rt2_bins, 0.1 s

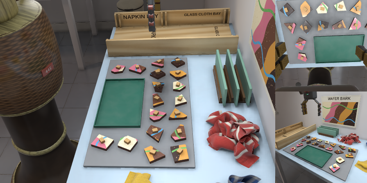R 553 187 288, 0 -1 -100, 38 -92 0, 132. Camera 970 -654 768, -40 66 -64, 89 45 -9

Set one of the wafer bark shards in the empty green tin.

0 131 129 128 128 128 128 0
